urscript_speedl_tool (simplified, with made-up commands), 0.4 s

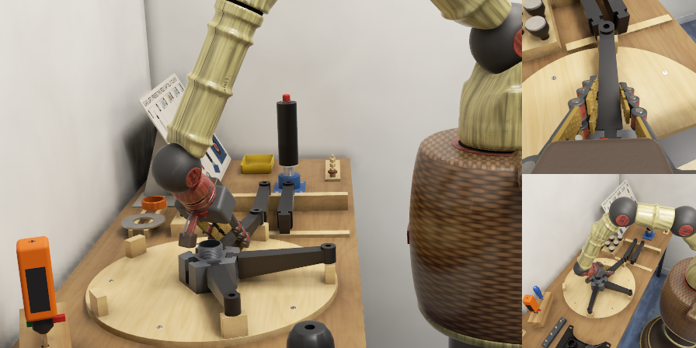R -75 525 1374, 28 70 65, 92 0 -39, 29. Base. Camera 582, -1 28 96, 100 4 0

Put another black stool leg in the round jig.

speedl(in_tool([0.005, 0.000, -0.006, 0.00, 0.00, 0.00]), a=5)
rq_move(171)
set_base([0.000, 0.000, 0.000])
